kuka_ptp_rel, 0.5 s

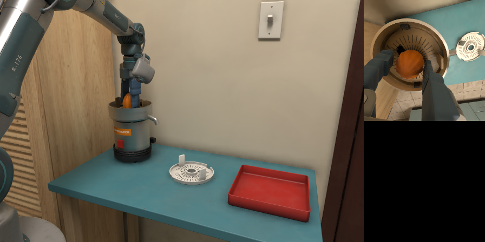R joints 3 31 79 0 69 -147, 644 -33 216, 1 0 -100, -58 -81 0, 66. Torso joints 43. Camera -249 -461 439, 92 26 -28, 27 -96 0

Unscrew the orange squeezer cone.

PTP_REL {A1 -2.65, A2 -1.57, A3 2.71, A4 0.11, A5 -1.13, A6 60.67}
